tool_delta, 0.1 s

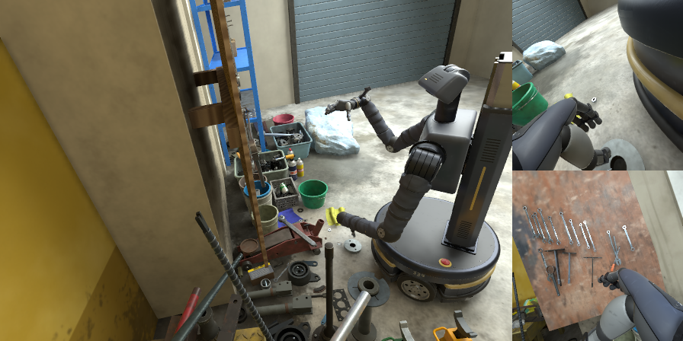R 352 620 1451, -45 34 -83, -86 -42 30, 96, tips 15 -12 123, 21 106 124, 4 106 125, -13 107 122, -28 104 102. L 404 1270 1238, 17 98 -5, -40 3 -91, 41, tips 15 -19 124, 21 -75 125, 4 -75 125, -12 -75 122, -27 -78 110. Camera 1370, -7 53 85, 99 14 0

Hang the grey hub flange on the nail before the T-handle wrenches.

R496498501 L500500504500500500499t500500501i500501500m500501500r500500500l500500500
